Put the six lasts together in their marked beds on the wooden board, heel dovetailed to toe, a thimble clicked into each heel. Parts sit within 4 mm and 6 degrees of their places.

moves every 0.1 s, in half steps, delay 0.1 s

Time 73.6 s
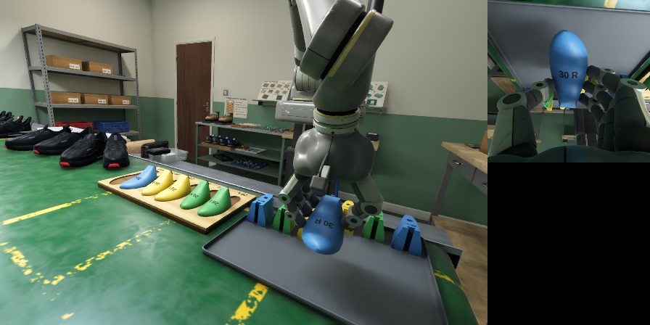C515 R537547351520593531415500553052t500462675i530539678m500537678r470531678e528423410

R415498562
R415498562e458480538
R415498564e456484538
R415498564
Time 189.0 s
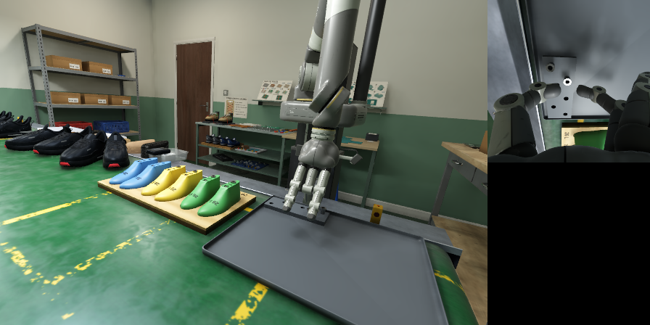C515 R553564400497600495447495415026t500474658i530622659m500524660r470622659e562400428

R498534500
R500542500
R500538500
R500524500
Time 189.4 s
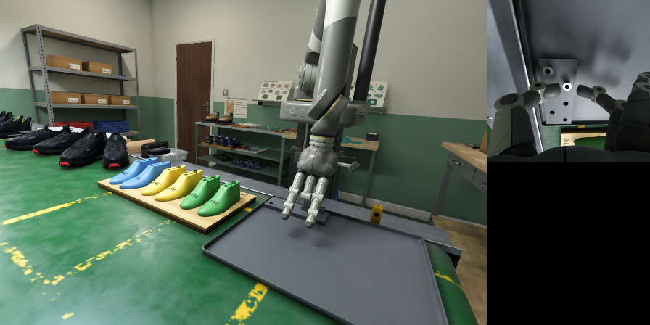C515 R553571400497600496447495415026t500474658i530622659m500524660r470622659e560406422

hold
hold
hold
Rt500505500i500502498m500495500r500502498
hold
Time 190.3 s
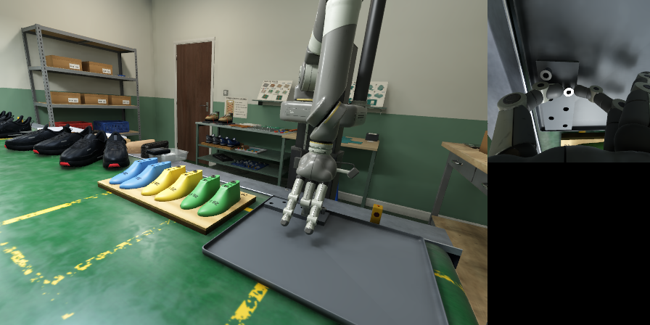C515 R553573400497600495447495415015t500479658i530621660m500518660r470621660e560407421

Rt500501498i500503497m500495497
Rt500507495i500499500m500485491r500499500
Rt500512492i500496503m500478486r500495504
Rt500511494i500493505m500482490r500492506
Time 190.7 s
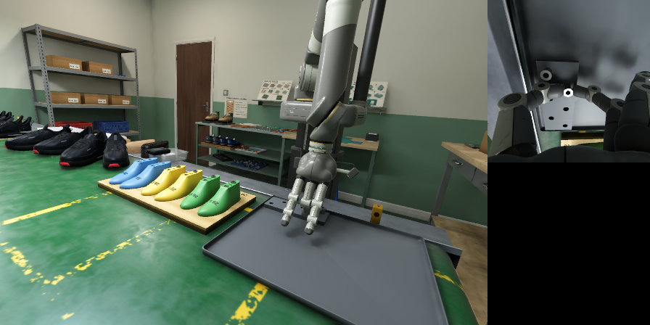C515 R553573400497600495447495415011t500481657i530616664m500514658r470617663e560407421

R500492500i500495504m500484492r500494505
R498480502t500508497i500497502m500489496r500496503
R496460504i500499501m500492497r500498501
R496434504t500504499m500497500r500498501
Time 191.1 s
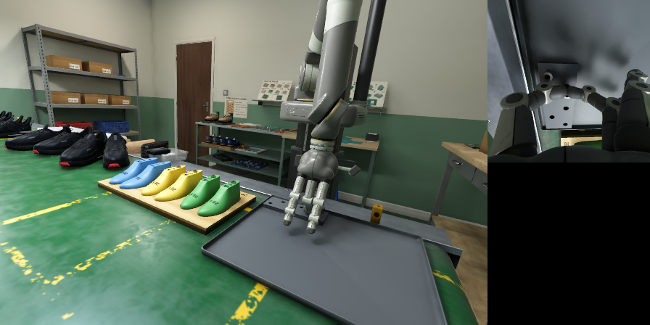C515 R553569400497600495447495415000t500486655i530609669m500505655r470610669e561403425

R490418504t500496503i500515488m500510505r500515488
R476412509
R469436516
R480472509t500498501
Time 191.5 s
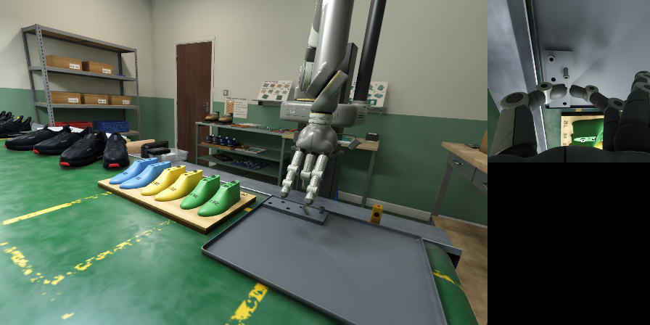C515 R549552402497600495447494415007t500483657i530623659m500514660r470623659e560390439

Ri500502498
hold
R500500502
hold
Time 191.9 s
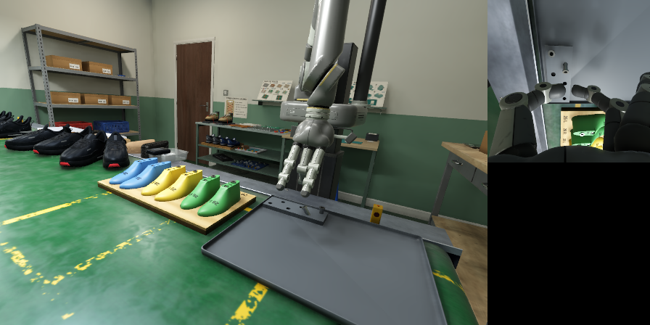C515 R548551402497600495447495415009t500483658i530624657m500515660r470624657e560390440

R500502500500500498500t500495500m500506500
R500506500498500494500t500492500m500509500
R498510502494500490500t500492500m500508500
R496512504491500486500
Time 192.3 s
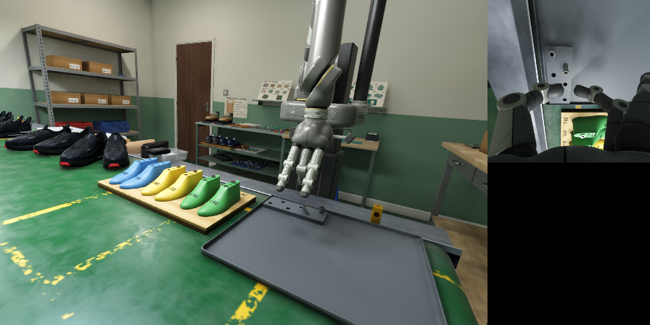C515 R548553403501600493447495415022t500477658i530624657m500522660r470624657e555391440

R496514502489500483500
R496514502489500483500
R494514502489500483500e405522527
R496514502489500481500e401528531
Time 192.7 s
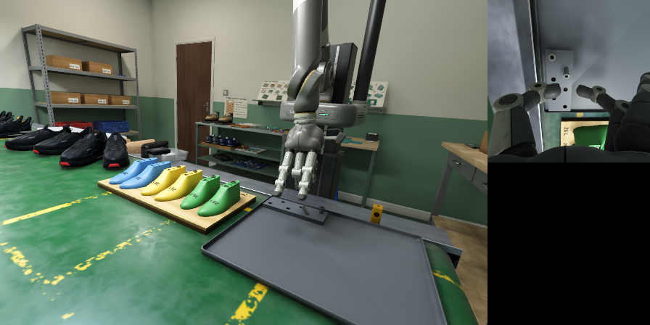C515 R548556403513598486447495416026t500474658i530624657m500524660r470624657e536394444

R496516504489500481500
R496518504487500479500
R496518504487500477500
R494518502485500477500
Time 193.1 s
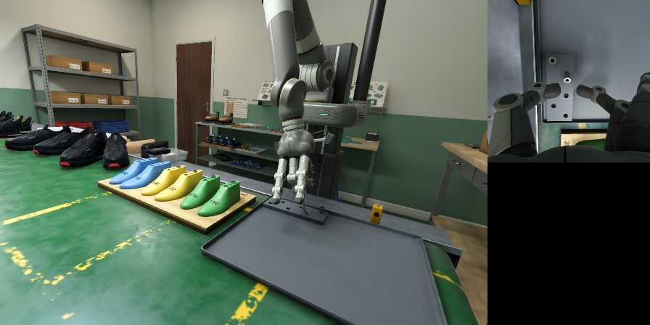C515 R548559404527594478446496416026t500474658i530624657m500524660r470624657e513403453

R494520502485500475500
R494522504485502475500
R496522504485502477500
R498516502489500481500
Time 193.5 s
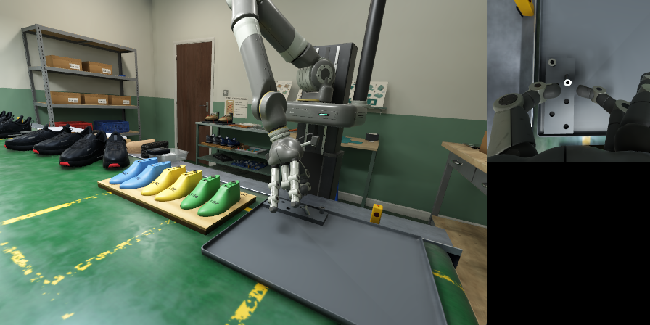C515 R547564404543585469445497416026t500474658i530624657m500524660r470624657e491420469

R498510500491500486500
hold
hold
R500500500
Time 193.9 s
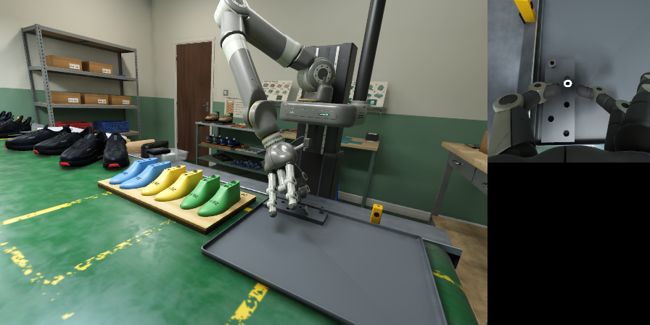C515 R547565404548581466445497416026t500474658i530624657m500524660r470624657e486427475

hold
hold
R506516496
R514532491502500502500
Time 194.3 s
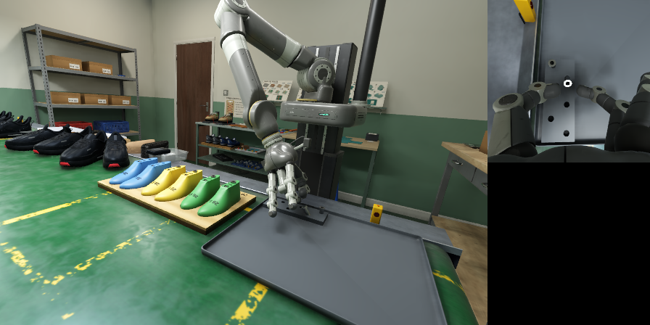C515 R547566404548581465445497416026t500474658i530624657m500524660r470624657e486428474

R515536489
R516530491
R510516496
R502504498
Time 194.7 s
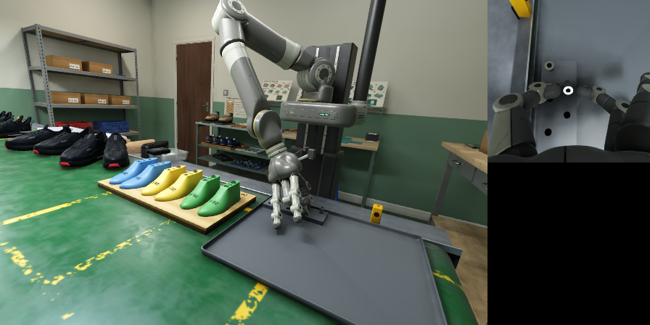C515 R550572402547581466445497416026t500474658i530624657m500524660r470624657e485434468

hold
hold
Rt500506500m500495500
hold
Rm500495500
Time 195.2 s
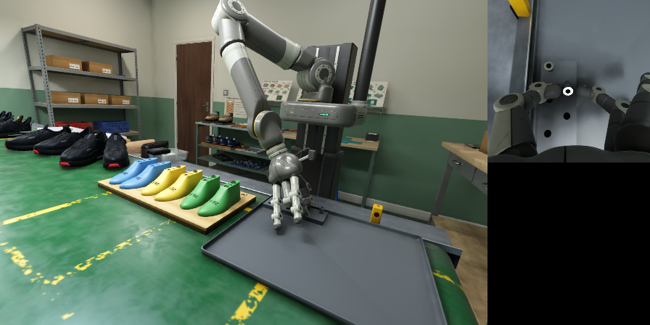C515 R550572402547582466445497416020t500477658i530624657m500521660r470624657e485433468

Rt500504500m500495500
Rm500496500
Rt500503500
Rt500504497i500497502m500491495r500499501
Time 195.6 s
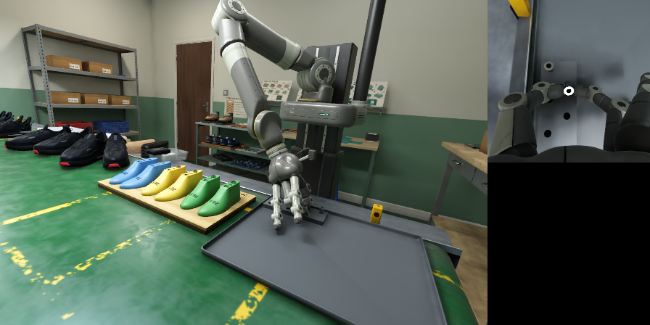C515 R550572402547582466445497416014t500480658i530624657m500517661r470624657e485433468

Rt500509494i500493506m500482489r500495504
R498496502t500511493i500493506m500479487r500491508
R494488504t500509494i500492506m500483490
R488478507t500509495i500492506m500484492r500492506
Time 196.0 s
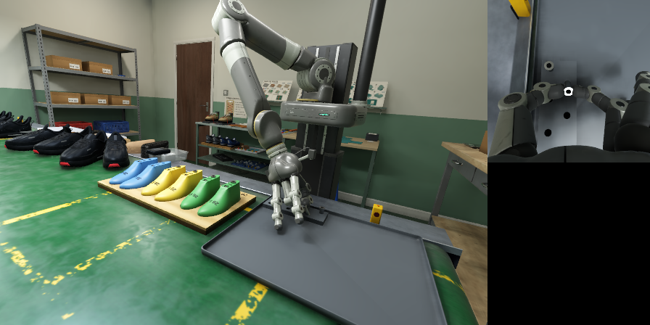C515 R550571402547582466445497416010t500481657i530617663m500515659r470617663e485432469

R482468509502500504500t500508496i500492506m500486493r500492506
R481458511506500510500i500492505m500487494r500492506
R484450509511500517500t500507497i500492505r500492505
R482444507515500525500t500506497i500492505m500489495r500496503
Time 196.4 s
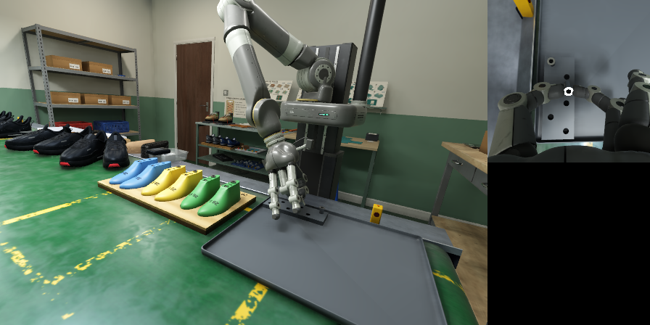C515 R545562405541586470445497416011t500481657i530607670m500515659r470609670e494417468

R476442509517500529500t500505498i500492505m500490496e622380454
R467446516517500529500i500492504m500491496r500498501e626396466
R441462527517500527500t500504498i500495503r500501499
R418478536515498525500i500497501m500492496r500501499
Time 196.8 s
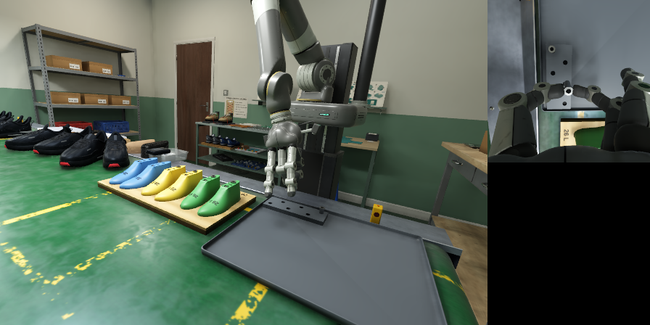C515 R537552409521596481446495416011t500481657i530599675m500515660r470603673e518395461

R404492541515498523500i500497501
R400498545515500521500t500503499i500498501m500493497
R402500547513500521500i500497501
R400500547513500521500
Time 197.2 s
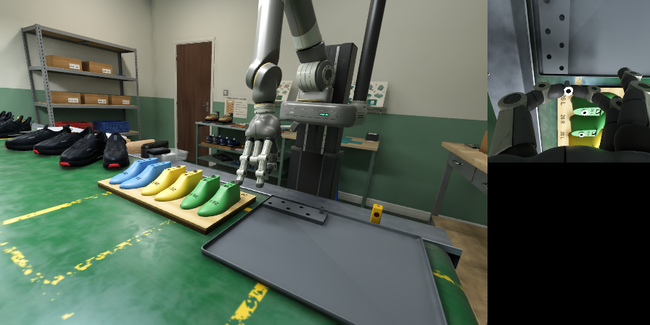C515 R515551418506599490447495416012t500481658i530596676m500515660r470603674e526391460

R400500547511500515500t500504498
R400500547507500512500
R398502549504500508500
R398502549
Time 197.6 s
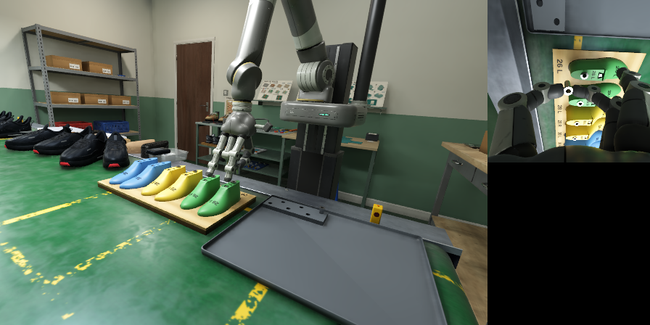C515 R494551429498600495447495415012t500481658i530594676m500515660r470603674e523392462

R400502547
R400500547
R400498547
R402500547
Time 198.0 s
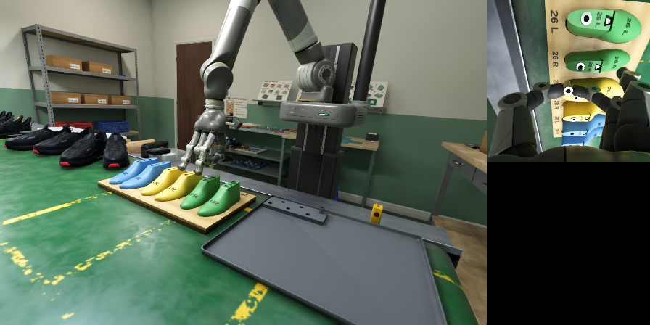C515 R471551439498600495447495415012t500481658i530594676m500515660r470603674e512396472

R400500547
R400500547
R402502545
R404502545
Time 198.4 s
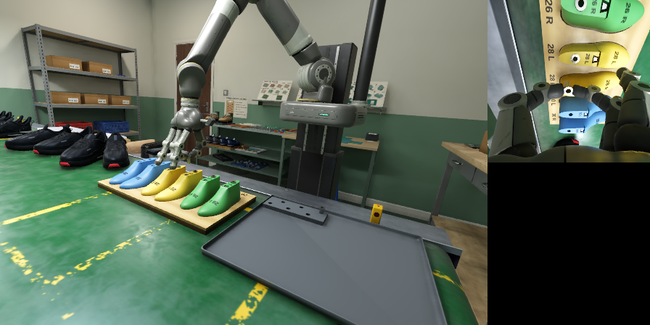C515 R450551449498600495447495415012t500481658i530594676m500515660r470603674e503402480

R408504543
R416506540
R433508531
R455506522
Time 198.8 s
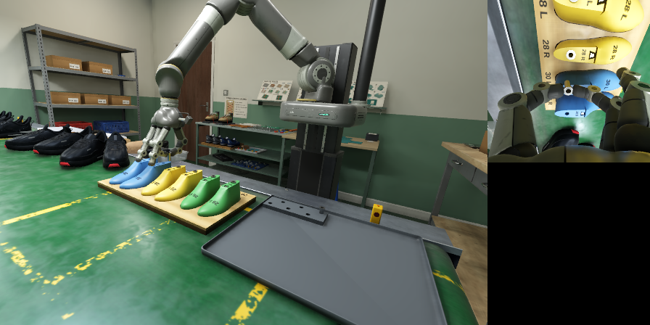C515 R431552458498600495447495415012t500481658i530594676m500515660r470603674e495410485

R479502511
hold
R500500500
hold
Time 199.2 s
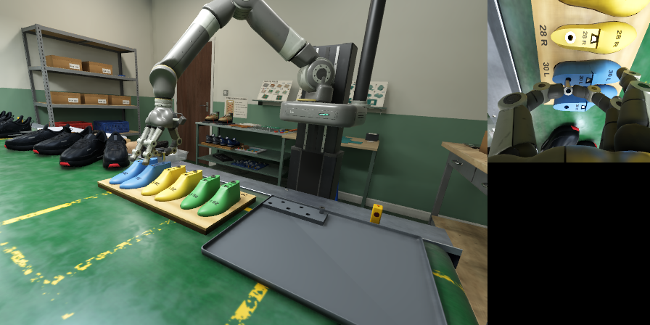C515 R429553459497600496447495415012t500481658i530594676m500515660r470603674e494411486

hold
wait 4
R500508498
R498518498
R498520500
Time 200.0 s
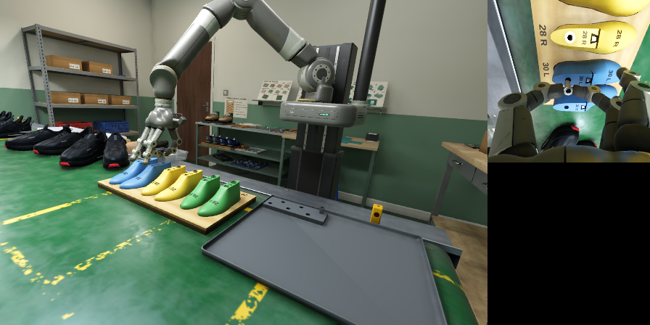C515 R429554459497600496447495415012t500481658i530594676m500515660r470603674e493413486

R500516500
hold
hold
hold
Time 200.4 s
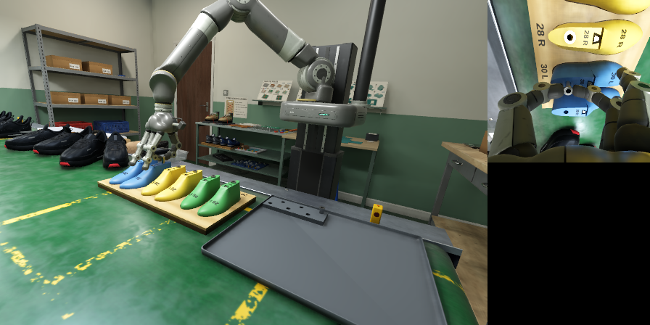C515 R428557459497600496447495415012t500481658i530594676m500515660r470603674e492414486

R500506500t500502499m500497499r500503498
R500512500t500499500m500499500r500501500
R500510500t500498500m500501500
Rt500497500m500503500
